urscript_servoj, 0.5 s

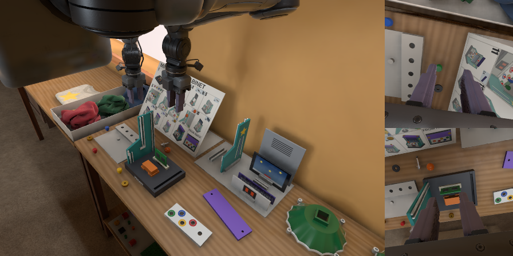R joints 88 7 -111 103 -70 -7 6, 360 6 277, -1 0 -100, 0 -100 0, 32. L joints 50 55 -84 92 -62 -22 30, 403 333 142, 0 -1 -100, 100 0 0, 38. Torso joints 709. Base. Camera -122 -534 728, 58 55 -60, 71 -70 6
servoj([1.5295, 0.1191, -1.9429, 1.8041, -1.2140, -0.1187, 0.0964]) # right
rq_move(168) # right
servoj([0.8809, 0.9625, -1.4672, 1.6126, -1.0863, -0.3857, 0.5315]) # left
rq_move(152) # left
set_torso([0.709])
set_base([0.000, 0.000, 0.0000])

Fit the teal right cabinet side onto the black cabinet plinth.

servoj([1.5728, 0.3331, -2.0048, 1.6851, -1.1376, -0.0462, -0.2238]) # right
servoj([0.8784, 0.9589, -1.4690, 1.6061, -1.0818, -0.3859, 0.5279]) # left
set_torso([0.711])
